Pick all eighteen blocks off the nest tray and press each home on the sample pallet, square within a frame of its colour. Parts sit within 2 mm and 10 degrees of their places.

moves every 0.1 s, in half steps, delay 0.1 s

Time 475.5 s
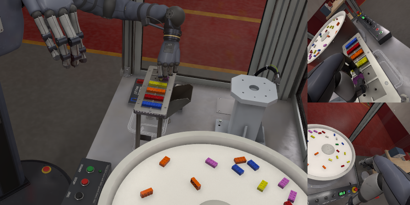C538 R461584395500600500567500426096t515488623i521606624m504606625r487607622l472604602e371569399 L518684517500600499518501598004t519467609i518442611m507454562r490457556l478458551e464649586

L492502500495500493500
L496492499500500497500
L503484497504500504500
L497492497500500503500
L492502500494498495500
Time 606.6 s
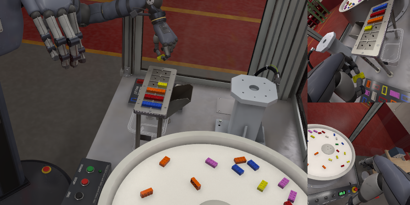C538 R461584395500600500567500426096t515488623i521606624m504606625r487607622l472604602e371569399 L518687555497600498441500580004t518467606i519441608m507455563r490457556l478458551e436663592

L498564523500462500500
L498570514500464500500
L498574509500464500500
L497578503501462501500
L497580497500462503500
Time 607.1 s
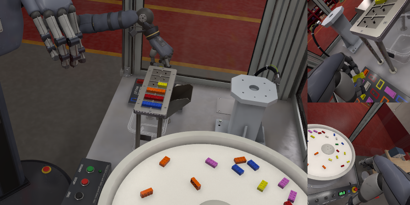C538 R461584395500600500567500426096t515488623i521606624m504606625r487607622l472604602e371569399 L518706559497600496417500555004t518467606i519441608m507455563r490457556l478458551e424671587

L495580493499462501500
L495578490500462500500
L497576489501464501500
L498560490501468501500
L500546494500474500500
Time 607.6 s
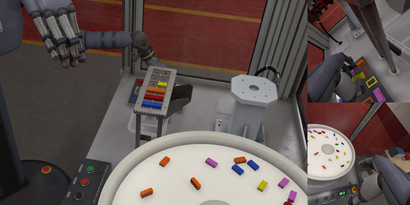C538 R461584395500600500567500426096t515488623i521606624m504606625r487607622l472604602e371569399 L517727557496600495403498524004t518467606i519441608m507455563r490457556l478458551e417680575

L500538497500484500500
L499534499
L500520500
L499508501
hold
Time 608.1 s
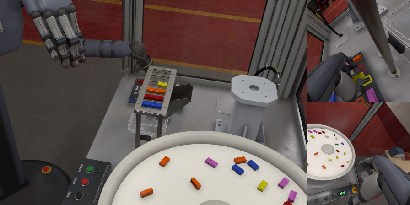C538 R461584395500600500567500426096t515488623i521606624m504606625r487607622l472604602e371569399 L517735557497600494401498514004t518467606i519441608m507455563r490457556l478458551e416683568

hold
L500508500489502501500
L500518503479502503500
L502520504476502503500
L500520503476502503500
